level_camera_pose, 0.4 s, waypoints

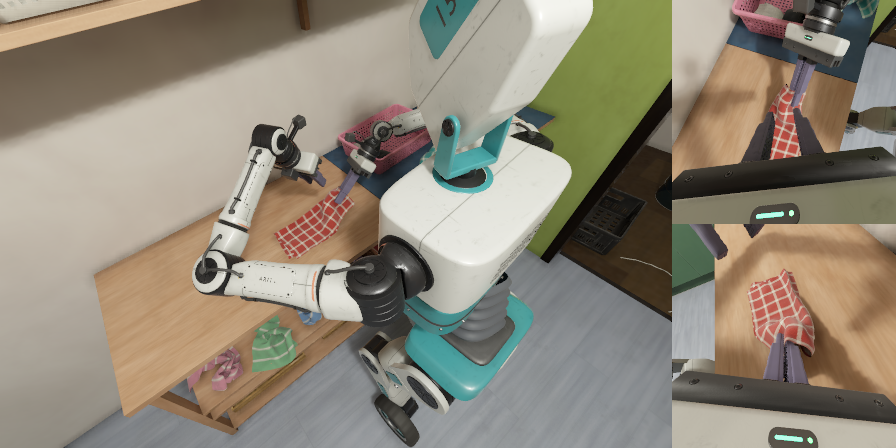R -56 708 733, -58 71 -40, -25 31 92, 3. L -112 580 687, 26 86 45, 90 -4 -43, 33. Base. Camera 773, -7 75 66, 100 9 0
R486677433442571460475531592003 L472645422526586545590496457033 B500500500

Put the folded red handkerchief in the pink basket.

R481656429476595479482517597006 L459642393546561564582499442033
